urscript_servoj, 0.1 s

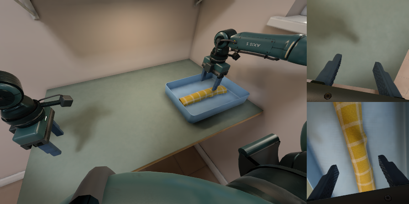R joints 109 67 -117 80 -81 81 -82, 479 -472 88, 0 0 -100, -100 -4 0, 75. L joints 110 47 -113 119 98 -77 -21, 390 181 98, 0 0 -100, -100 -1 0, 60. Torso joints 348. Base. Camera 105 -30 459, 66 -26 -70, -36 -93 0
servoj([1.8951, 1.1669, -2.0488, 1.3967, -1.4181, 1.4189, -1.4258]) # right
rq_move(81) # right
servoj([1.9141, 0.8271, -1.9663, 2.0785, 1.7078, -1.3438, -0.3667]) # left
rq_move(116) # left
set_torso([0.348])
set_base([0.000, 0.000, 0.0000])

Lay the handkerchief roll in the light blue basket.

servoj([1.9421, 1.1635, -2.0199, 1.3846, -1.4117, 1.4978, -1.4313]) # right
